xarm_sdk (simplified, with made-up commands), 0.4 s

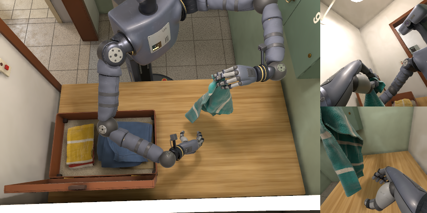R 508 -134 198, -52 53 -66, 72 70 0, 60, tips 15 9 124, 21 84 125, 4 84 125, -13 84 122, -27 86 109. L 458 9 547, -53 -67 -52, 12 55 -83, 0, tips 16 -40 125, 22 -54 127, 7 -52 126, -12 -47 122, -27 -49 109. Base. Camera 662 -431 1402, -28 21 -94, 65 76 -2
right.set_servo_cartesian([508.2, -133.6, 198.3, -179.9, -48.4, 134.2])
right.set_gripper_position(533)
right.move_thumb(14.9, 9.1, 124.4)
right.move_index(20.6, 84.3, 125.1)
right.move_middle(3.7, 84.3, 125.4)
right.move_ring(-12.6, 84.4, 121.5)
right.move_little(-27.4, 86.3, 109.5)
left.set_servo_cartesian([457.9, 9.4, 546.7, -121.8, -12.3, 149.2])
left.set_gripper_position(0)
left.move_thumb(15.9, -40.5, 124.6)
left.move_index(22.1, -54.2, 126.8)
left.move_middle(7.1, -51.6, 125.7)
left.move_ring(-12.5, -46.9, 121.9)
left.move_little(-27.2, -48.8, 109.1)
base.move(0.0, 0.0, 0.0)

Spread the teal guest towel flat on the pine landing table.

right.set_servo_cartesian([506.5, -121.8, 195.7, -180.1, -49.1, 144.7])
right.move_thumb(15.0, 8.9, 124.3)
right.move_index(20.5, 84.5, 125.1)
right.move_middle(3.8, 84.4, 125.3)
right.move_ring(-12.6, 84.6, 121.5)
right.move_little(-27.4, 86.5, 109.4)
left.set_servo_cartesian([446.4, 5.5, 546.7, -121.8, -12.2, 144.5])
left.move_thumb(21.7, -84.9, 96.1)
left.move_index(17.8, -24.4, 111.0)
left.move_middle(4.8, -38.7, 118.5)
left.move_ring(-12.5, -46.8, 121.9)
left.move_little(-27.5, -49.6, 109.0)
